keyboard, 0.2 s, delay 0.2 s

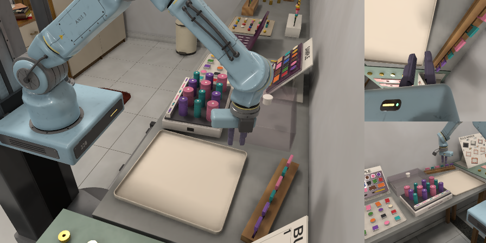R 149 490 564, 0 100 0, 100 0 -1, 18. Camera 633, 0 61 79, 100 0 0

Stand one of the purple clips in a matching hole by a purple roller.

> d14 f6 s37 e8
